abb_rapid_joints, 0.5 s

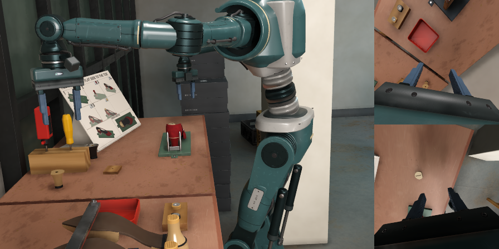R joints 70 54 -81 91 78 -84 -104, 488 -307 137, 0 0 -100, -63 -78 1, 55. L joints 102 89 -94 63 -93 96 -63, 339 687 280, 1 0 -100, 60 80 1, 65. Torso joints 473. Base. Camera -373 1472 503, 42 -87 -25, -90 -42 -5
T_ROB_R: MoveAbsJ [70.1,53.8,-80.7,90.6,78.1,-83.7,-104.4], vmax, fine, tool0;
T_ROB_R: g_MoveTo 55.2;
T_ROB_L: MoveAbsJ [102.1,88.6,-94.4,62.7,-92.9,96.2,-63.1], vmax, fine, tool0;
T_ROB_L: g_MoveTo 64.8;
Set_torso [473.4];
Set_base [0.0,0.0,0.0];

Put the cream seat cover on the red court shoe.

T_ROB_R: MoveAbsJ [66.2,37.1,-81.4,64.4,75.1,-76.5,-107.7], vmax, fine, tool0;
T_ROB_L: MoveAbsJ [102.1,88.6,-94.4,62.8,-92.9,96.2,-63.0], vmax, fine, tool0;
